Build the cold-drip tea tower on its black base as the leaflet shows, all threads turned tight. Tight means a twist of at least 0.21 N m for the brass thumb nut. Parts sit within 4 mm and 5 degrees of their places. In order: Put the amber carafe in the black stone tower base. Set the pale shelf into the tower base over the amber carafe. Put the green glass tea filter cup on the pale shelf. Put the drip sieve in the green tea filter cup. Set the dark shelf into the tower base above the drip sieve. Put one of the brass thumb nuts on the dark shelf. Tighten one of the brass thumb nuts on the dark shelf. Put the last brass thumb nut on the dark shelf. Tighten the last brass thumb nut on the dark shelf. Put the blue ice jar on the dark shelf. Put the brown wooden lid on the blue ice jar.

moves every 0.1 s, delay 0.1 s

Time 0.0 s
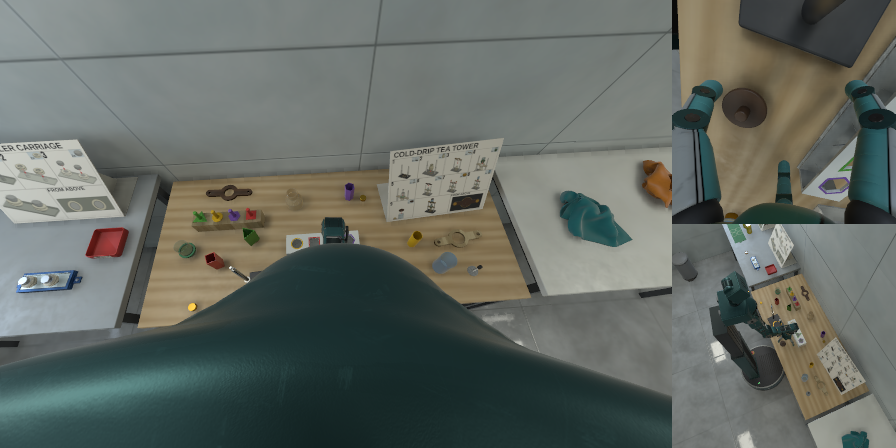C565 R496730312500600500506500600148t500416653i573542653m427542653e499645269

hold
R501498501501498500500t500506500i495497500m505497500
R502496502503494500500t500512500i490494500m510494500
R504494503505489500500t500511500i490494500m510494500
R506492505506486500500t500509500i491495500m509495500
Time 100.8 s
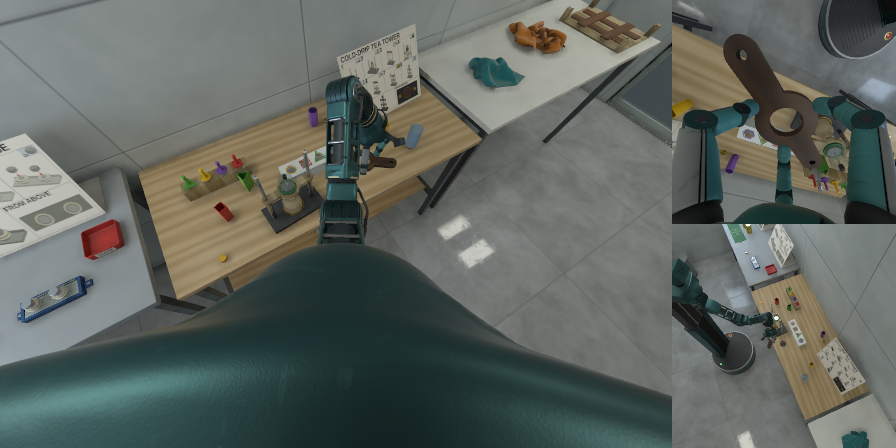C565 R518649378500600500410500456072t500459652i540523652m461522652e502622311

R457481510500483501500i481492496m520495496
R455484509500483500500i480492496m520495496
R454487509500483500500i480492496m520495496
R453491509500483500500i480492496m520495496
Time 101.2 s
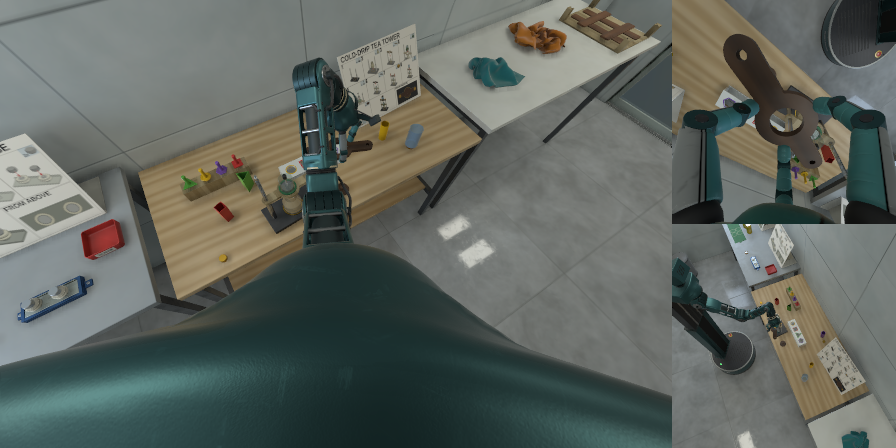C565 R499641382500600500425500434072t500459652i540523652m461522652e493618314

R452495509500483501500i480492496m520495496
R451499508500483501500i480492496m520495496
R454503507500484501500i480492496m520495496
R459507505501486500500t500511498i480492496m520495496
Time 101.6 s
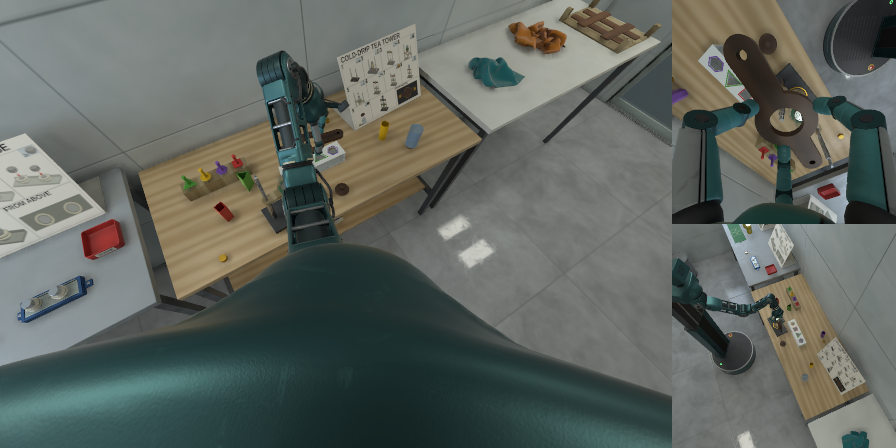C565 R479640386500600499443500418072t500459652i540523652m461522652e484614315

R467509504501489500500i480492496m520495496
R474508502500491501500i480492496m520495496
R485505502500495501500i480492496m520495496
R494502501i480492496m520495496
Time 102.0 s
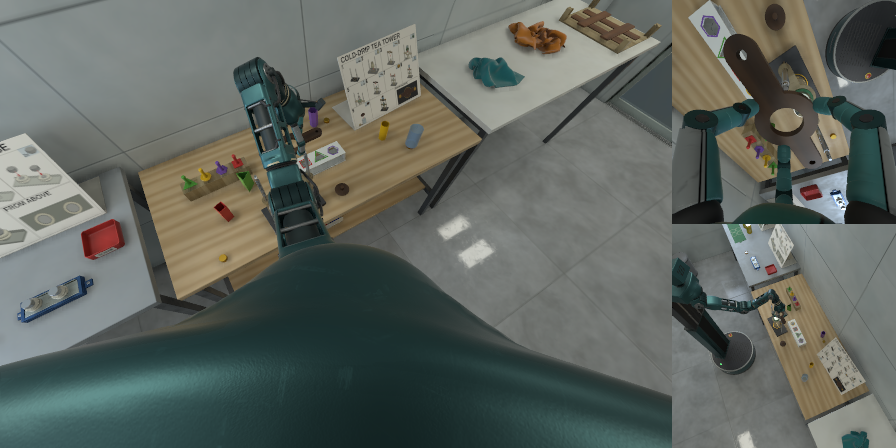C565 R466643387500600499457499410072t500458652i540523652m461522652e478613315

Ri480492496m520495496
Ri480492496m520495496
Ri480492496m520495496
Ri480492496m520495496
Ri480492496m520495496
R500500500i480492496m520495496
R500500500500499500500i480492496m520495496
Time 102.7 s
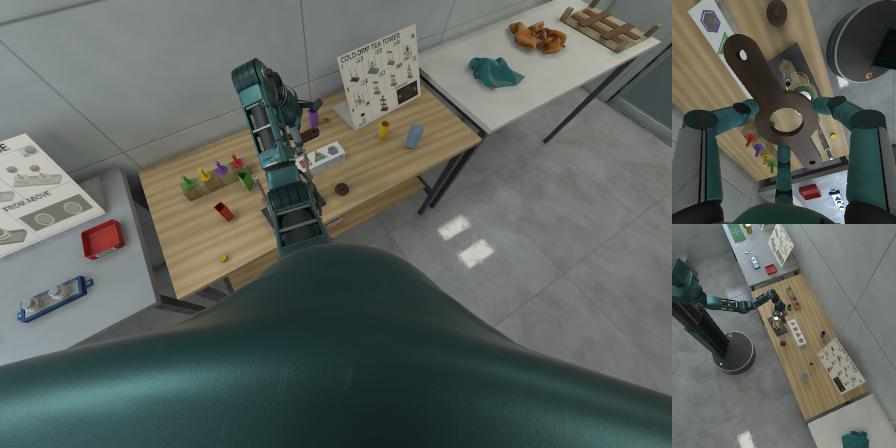C565 R465643387500600500457500410072t500458652i540523652m461522652e477613315

Ri480492496m520495496
Ri480492496m520495496
Ri480492496m520495496
R496500493i480492496m520495496
R491501483500499500500i480492496m520495496
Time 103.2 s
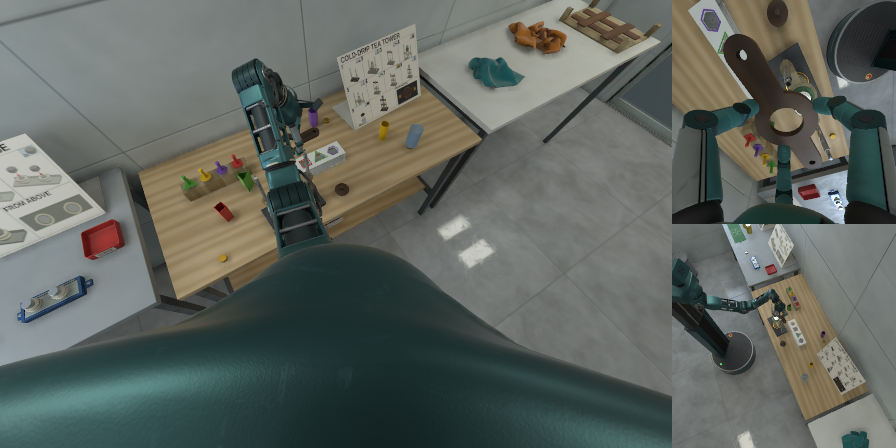C565 R465643387500600500458500409072t500458652i540523652m461522652e477613315

R487502479i480492496m520495496
R487503479500498499500i480492496m520495496
R490504483t500510498i480492496m520495496
R493504487i480492496m520495496
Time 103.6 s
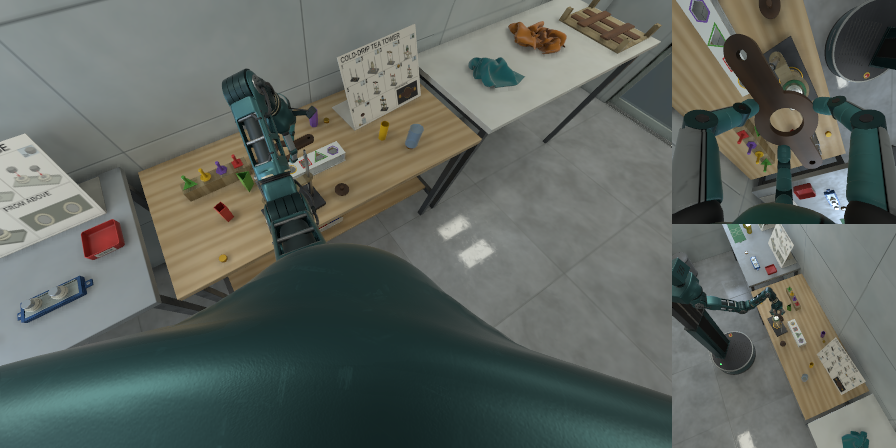C565 R461644380500600500459500409072t500458652i540523652m461522652e475618310

R495506492i480492496m520495496
R496508494i480492496m520495496
R498507496i480492496m520495496
R499503499500499501500i480492496m520496496
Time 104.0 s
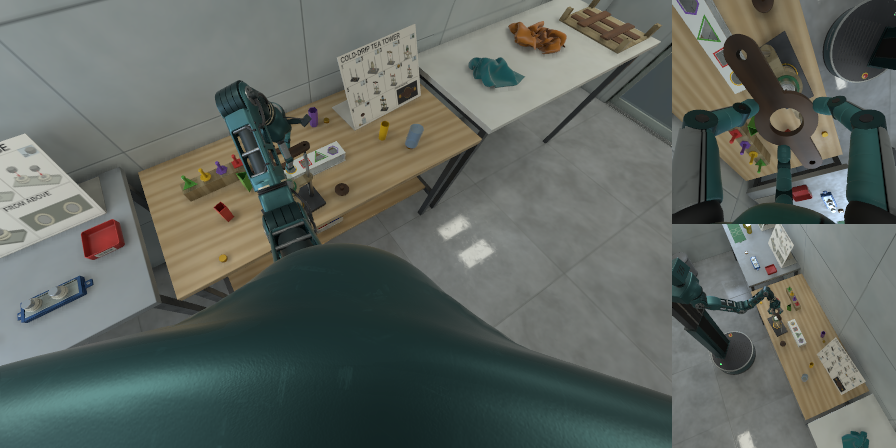C565 R458647376501600500460500408072t500458652i540523652m461522652e474621306

Ri480492496m520496496
R500500500500500500500i480492496m520496496
Ri480492496m520496496
Ri480492496m520496496
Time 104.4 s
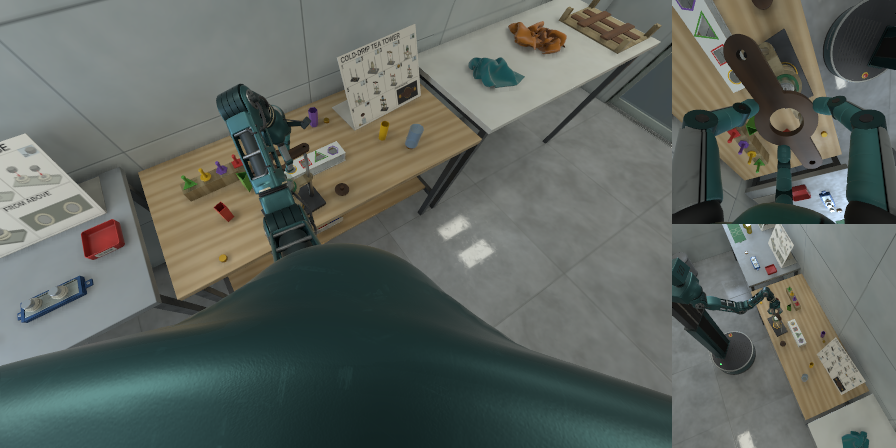C565 R458648375500600500460500408072t500458652i540523652m461522652e475621306

Ri480492496m520496496
Ri480492496m520496496
Ri480492496m520496496
Ri480492496m520496496
Ri480492496m520496496
R500501500i480492496m520496496
R500503500i480492496m520496496
R501506500i480492496m520496496
R501508500i480492496m521496496
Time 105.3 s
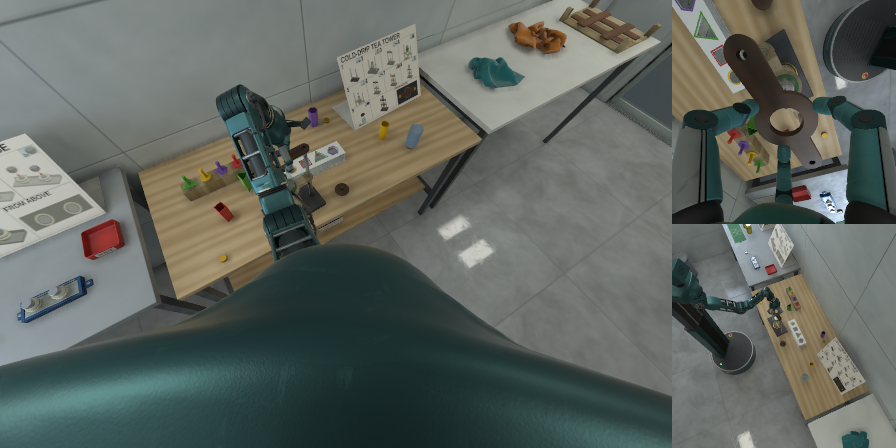C565 R458648375500600500460500408072t500458652i540523652m461522652e475621306

R500510500i480492496m521496496
R500512500i479492496m521496496
R500509500i480493496m521496496
R500505500i480493496m521496496
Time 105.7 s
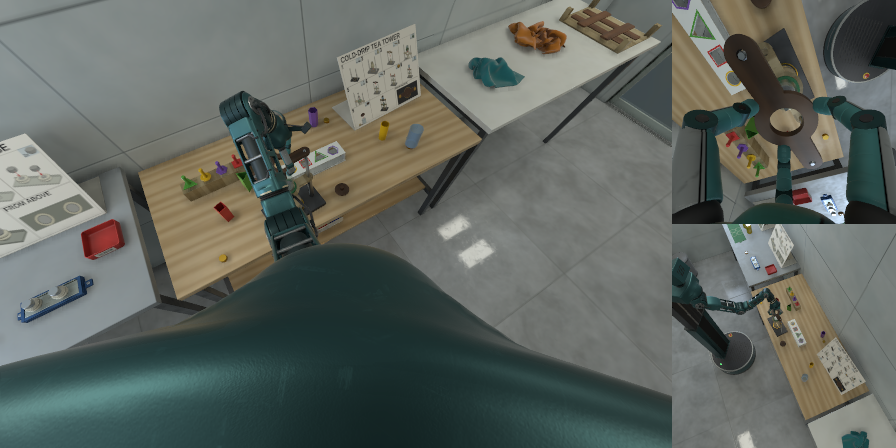C565 R458652375500600500460500408072t500458652i540523652m461522652e475623305

Ri480493496m521496496
Ri480493496m521496496
Ri480492496m521496496
Ri480493496m521496496
Rt500509498i482493496m517494496
Rt500504499i492497499m509498499
Rt500499500i500500501m500500501
Rt500499500i501500500m499501500
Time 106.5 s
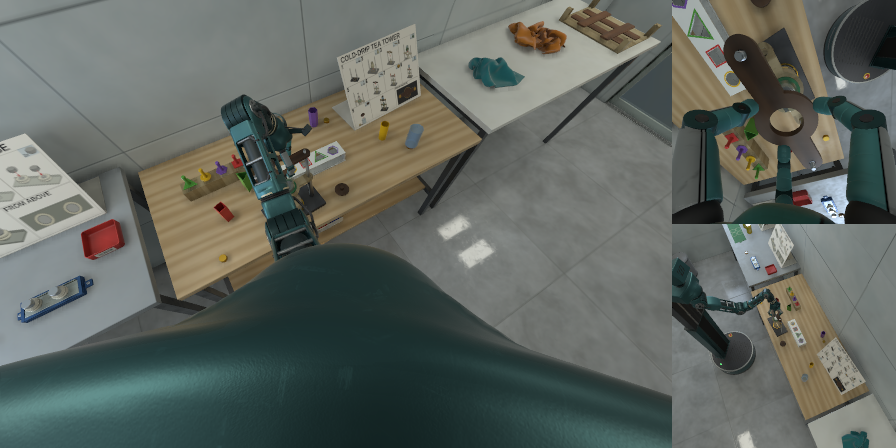C565 R458654375500600500460500408073t500458652i541523652m461523652e475623304

Rt500498500i501501500m499501500
Rt500498500i501501500m498501500
Rt500496500i503502500m497502500
Rt500493500i505503500m495503500
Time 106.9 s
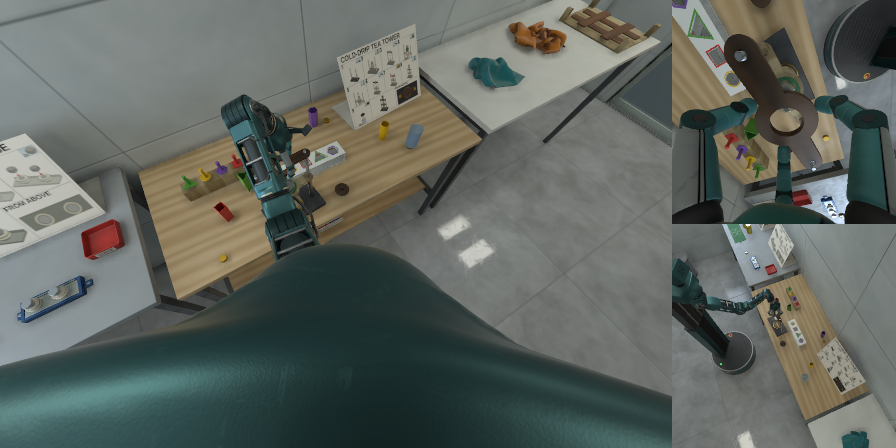C565 R458654375500600500460500408078t500455652i543525653m459524652e475623304

Ri503502500m497502500
Ri501500500
Ri498499500
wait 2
R500492500
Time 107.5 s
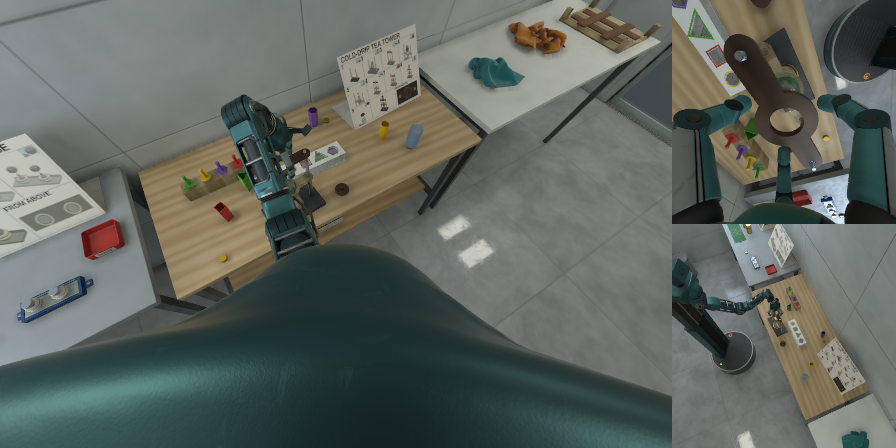C565 R458654375500600500460500408086t500449652i545526653m455526652e475623304

R500483499500499500500t500503500i498499500m502499500
R496476497500498500500t500508500i493496500m507496500
R489474493500496500500t500512500i490494500m510494500
R475477485500493500500t500512500i490494500m510494500
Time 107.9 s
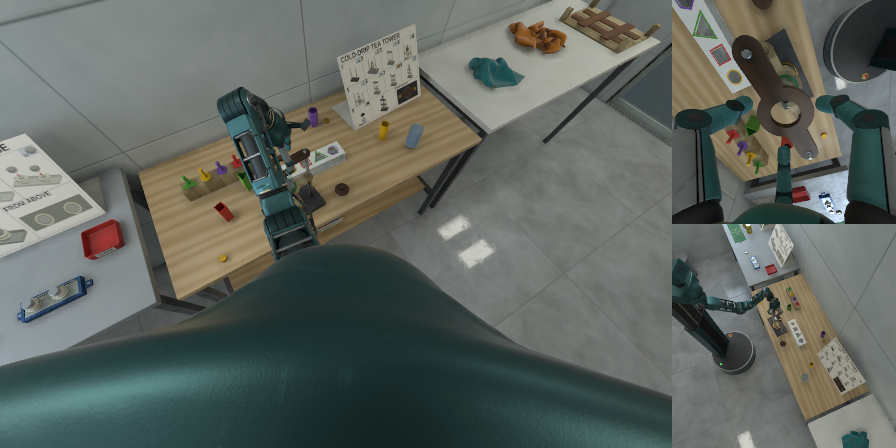C565 R457648375500600500461500408080t500452652i542524653m458525653e474622306

R463483478500489500500t500512500i489494500m510494500
R457493472499487500500t500501500i498499500m502499500
R455502468499486500500t500506499i492495498m508495498
R456512467499487500500t500504500i496498500m504498500
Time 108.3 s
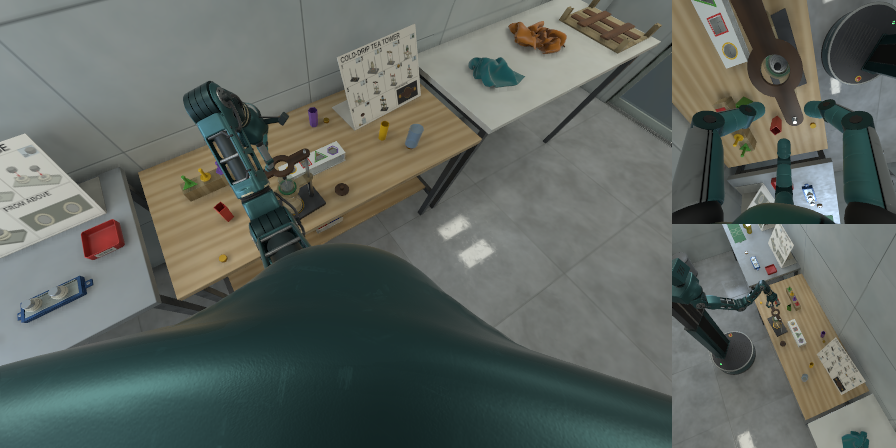C565 R444640367500600501475500403054t500465652i531518653m469518653e467621303

R458518468500487500500i496498500m504498500
R462525468500488500500t500502499i497498499m503498499
R464529468500489501500t500508498i489494497m510494497
R467534469500490501500t500500501i500500501m500500501
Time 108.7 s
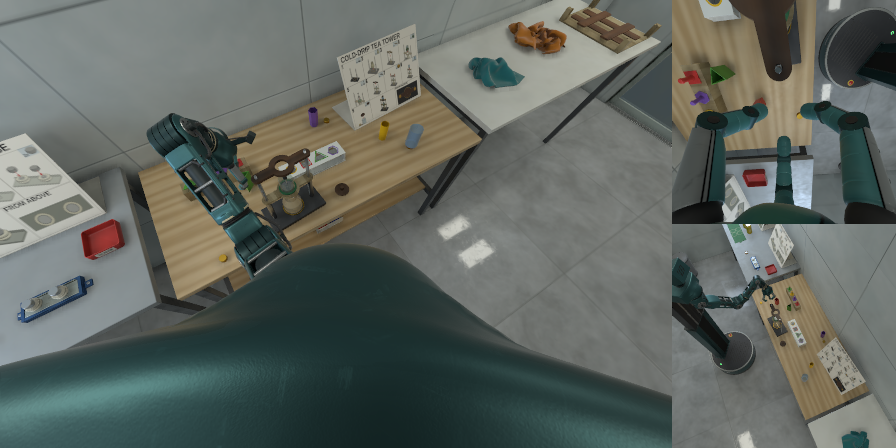C565 R426648353501600500494500400045t500470652i527515652m473516652e461625293

R470537470500491500500t500498501i503502501
R473540471499491500500t500496501
R475542473500492501500m498501500
R477544474500493501500
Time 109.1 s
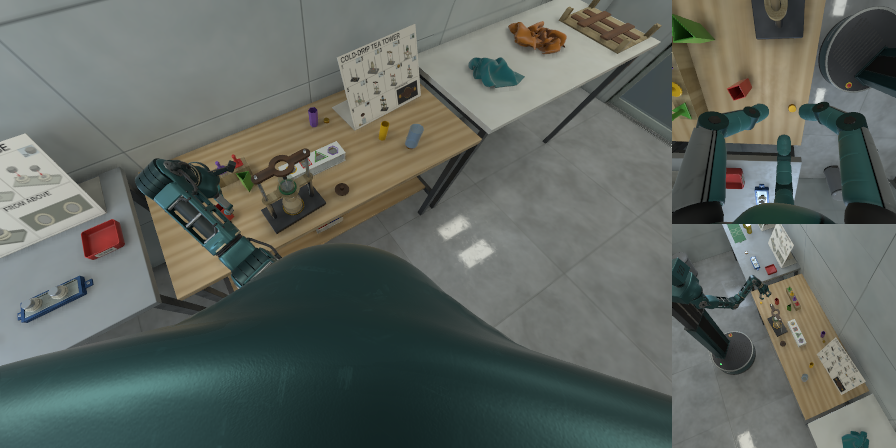C565 R413663340501600500508500400043t500470652i526515652m474515653e460630283

R479545474500494501500
R481546475500495501500
R483547476500496500500
R485545479500496500500
